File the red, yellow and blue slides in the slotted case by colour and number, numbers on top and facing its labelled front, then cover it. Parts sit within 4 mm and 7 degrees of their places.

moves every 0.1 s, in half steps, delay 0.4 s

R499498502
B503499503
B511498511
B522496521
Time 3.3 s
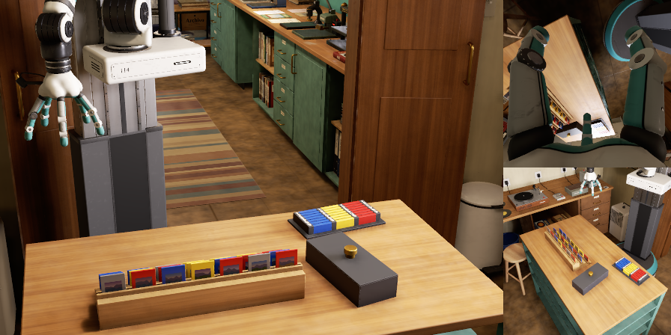C522 R381644656500600500585500552158t500410647i585472647m553573647r447573647l415472647e395510728

B533494531
B540493538
B544492542
B546492544
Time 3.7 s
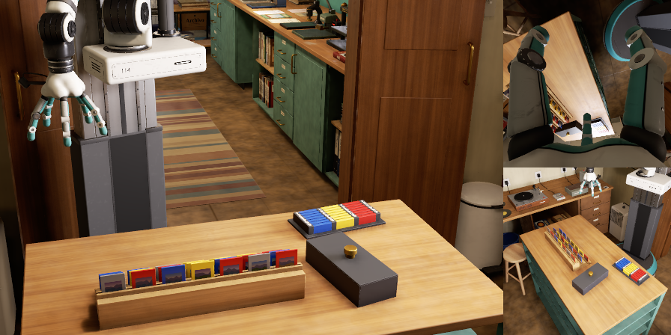C522 R387643652500600500584500555158t500410647i585472647m553573647r447573647l415472647e399510724

B544493543
B539494538
B532494531
B522496522
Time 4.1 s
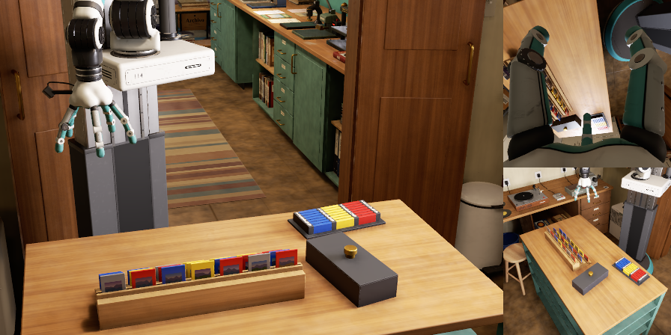C522 R411644633500600500576500565158t500410647i585472647m553573647r447573647l415472647e413510707

B511498512
hold
hold
hold
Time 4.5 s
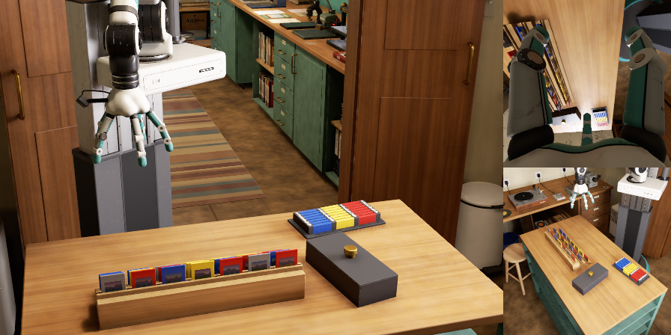C522 R431644622500600500569500572158t500410647i585472647m553573647r447573647l415472647e426510696

hold
hold
hold
hold
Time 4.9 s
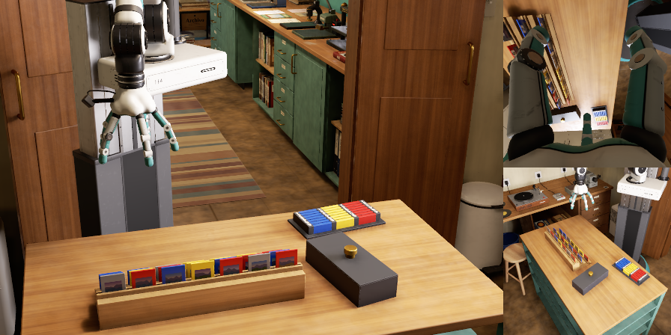C522 R431643622500600500569500572158t500410647i585472647m553573647r447573647l415472647e426510695

R497498501
R496498494500508500500
R496498482500520500500
R489500456500542500500
R481500427500566500500
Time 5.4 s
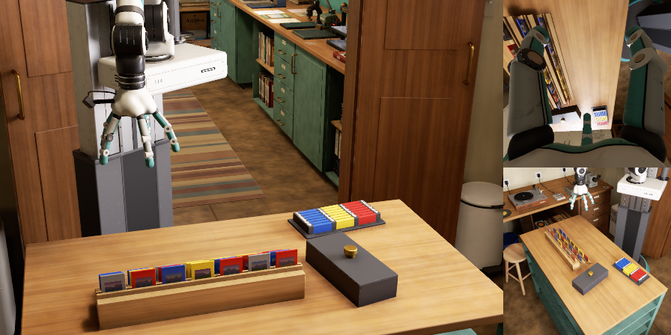C522 R432644622500600500569500572158t500410647i585472647m553573647r447573647l415472647e426510695

R477504412500580500500
R479512413500582500500
R483530433498564499500
R490544459497540501500
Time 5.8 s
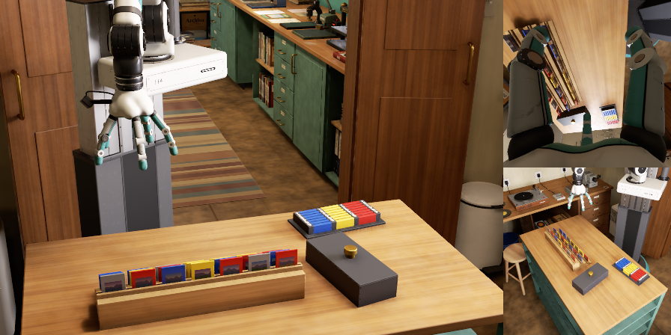C522 R431644616500600500581500559158t500410647i585472647m553573647r447573647l415472647e426512691

R496550482497520501500
R499548497
R500532504
R500516504
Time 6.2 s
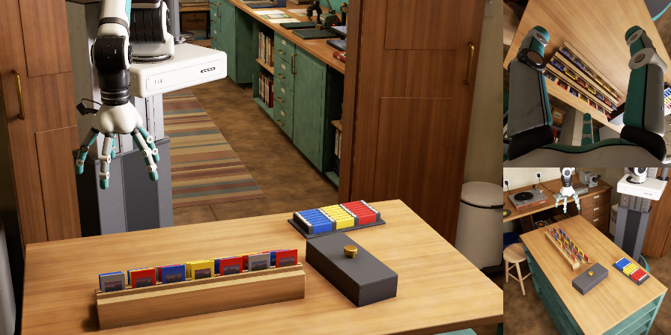C522 R426649597500600501600500503158t500410647i585472647m553573647r447573647l414472647e425523675

hold
R499500502500500500500
hold
hold
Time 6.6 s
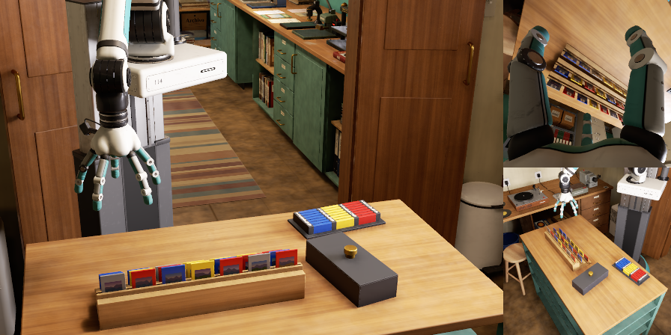C522 R426657595500600500600500497158t500410647i585472647m553573647r447573647l414472647e425527672

hold
hold
hold
hold
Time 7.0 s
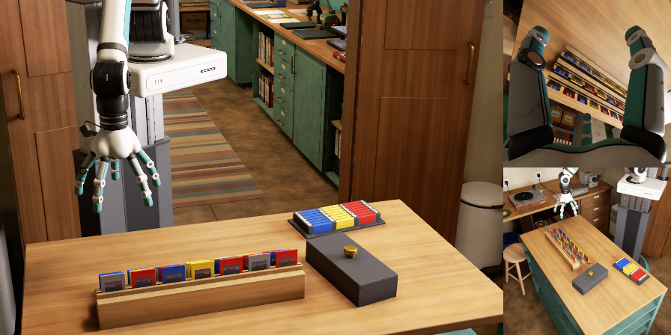C522 R426658595500600500600500497158t500410647i585472647m553573647r447573647l414472647e425527671

R500498504
R499496506
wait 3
Rt500491495i500500499m505506496r500500499l500500499
Rt500482489i488504504m507510494r507490504l512504504
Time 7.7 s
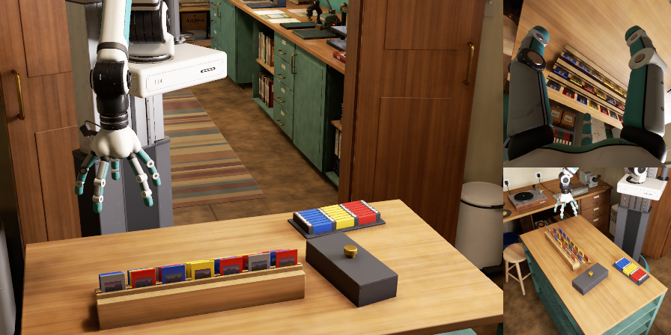C522 R426658596500600500600500497158t500410647i585472647m553573647r447573647l414472647e425527671

Rt500480487i486504504m508511493r508488504l514504504
Rt500481486i486504504m507510493r508488504l514504504
Ri486505503m506509493r509488503l514505503
Rt500493494i486505502m505507493r509488502l514505502
Ri486505502m505507494r509488502l514505502
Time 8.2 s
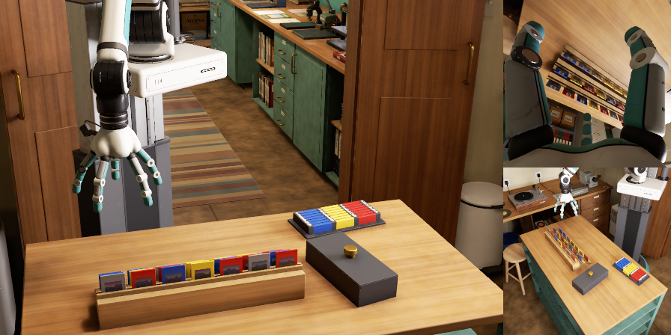C522 R426658596500600500600500497158t500397639i580474648m558580643r450568648l420474648e425527671

Ri486505501m505506494r509488501l514505501
Ri486505500r509488500l514504500
Ri486504499r509488499l514504499
Ri487504499r509488499l514504499
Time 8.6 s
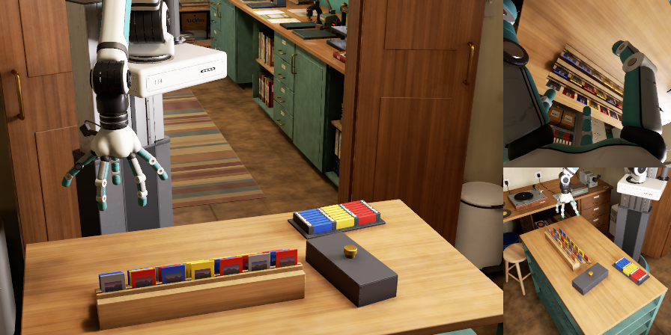C522 R426658596500600500600500497158t500382628i565479652m564589636r460555652l435479652e425527671

Ri489503499r508489498l513504498
Ri500500498r500501498l500500498
Ri490503499r507491498l510504498
Rr505493499
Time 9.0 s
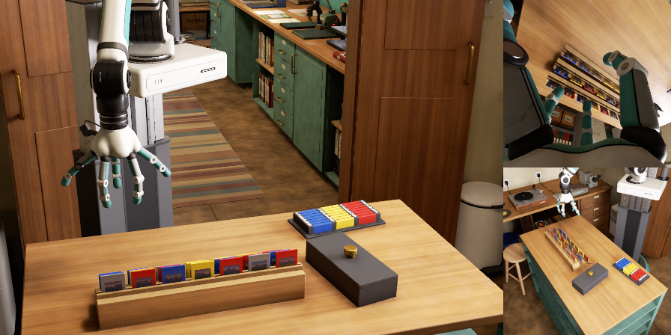C522 R426658596500600500600500497158t500381627i548485652m569595630r471540652l452484652e425527671

Ri493502500r505493500l508503500
Ri492503499r505493499l508502499
Ri491503499r505493499l508503499
Ri491503498r505492498l509503498
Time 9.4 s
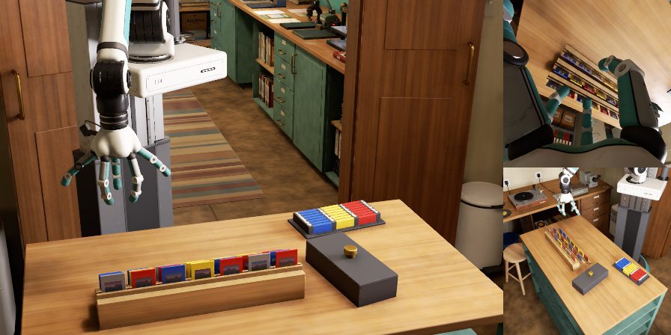C522 R426658596500600500600500497158t500381627i539487651m569595630r476533650l462487650e425527671

Ri491503498r505492498l509503498
Ri491503498r505493498l509503498
Ri491503497r504495498
hold
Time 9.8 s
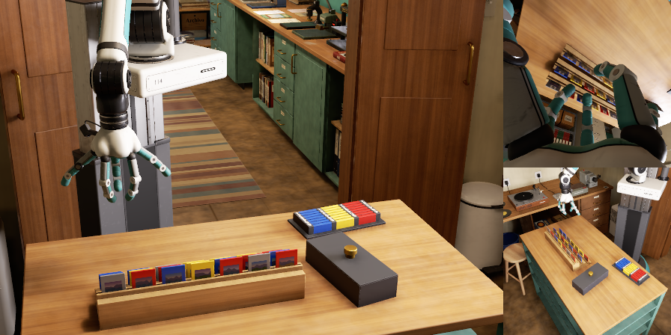C522 R426658596500600500600500497158t500381627i528491650m569595630r484523650l473491650e425527671

hold
Rm500501499
R499494502
R499492502m500500499
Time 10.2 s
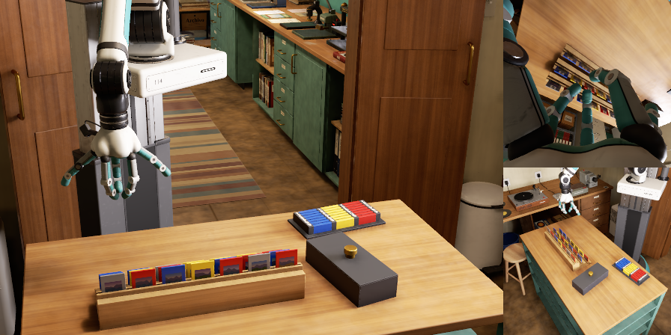C522 R426658596500600500600500497153t500381627i516495647m569595630r490514647l484495647e425527671

R500490504
R500490504
R499492502m501501499
R502496496
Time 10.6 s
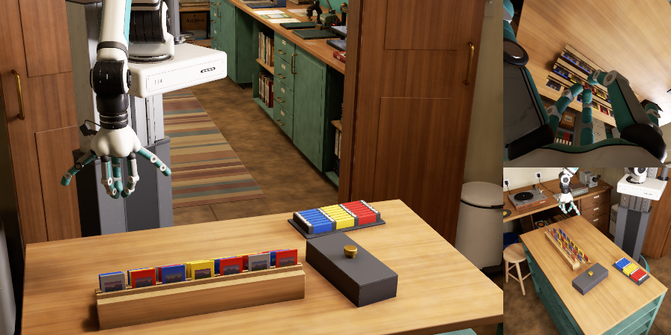C522 R426658596500600500600500497153t500381627i514495646m569595629r490513647l485495647e425527671

R507504486
R521524455
R537546422
R545560402
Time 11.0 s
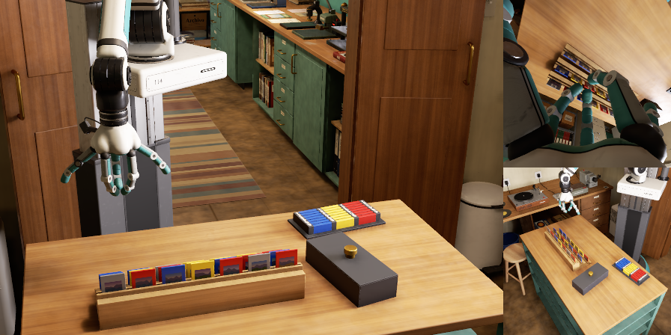C522 R426656595500600500600500497152t500381627i514495646m568594630r490513647l485495647e425526672

R548566397
R546568405
R540566417
R525564446
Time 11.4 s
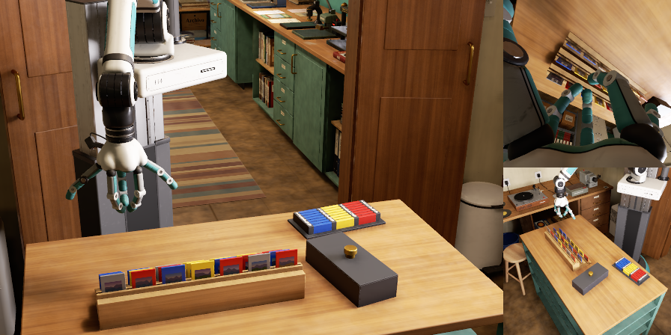C522 R432664583500600501600500497152t500381627i514495646m569595629r490513647l485495647e427535664

R510562476
R503544495
R502524501
R501510503
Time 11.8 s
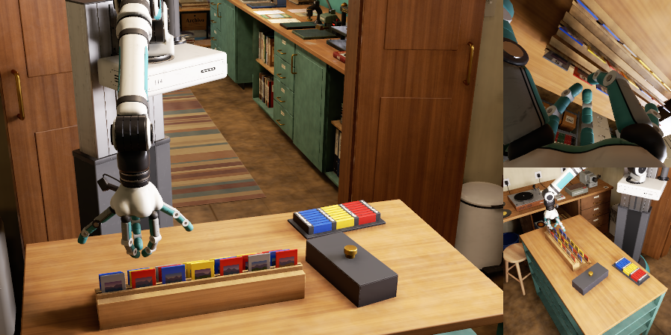C522 R442679563500600501600500497152t500381627i514495646m569595629r490513647l485495647e432561650

R499502502
hold
hold
Ri497501500r502498500l503501500
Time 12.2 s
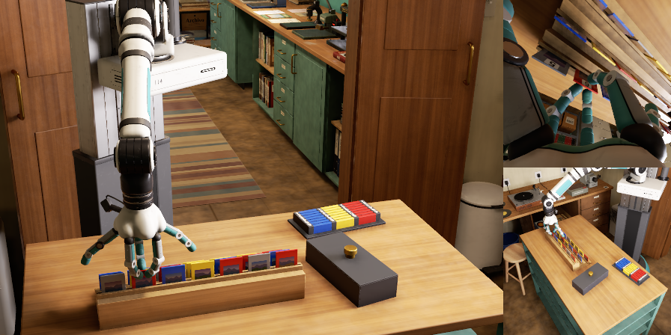C522 R443688561500600500600500497152t500381627i514495646m569595629r490513647l485495647e433572647

hold
Rr502498500
Ri496501499r502497500l503501500
Ri496501499l503501500
Ri496502498r502497500l504501499
Ri495502498r502497499l505502498
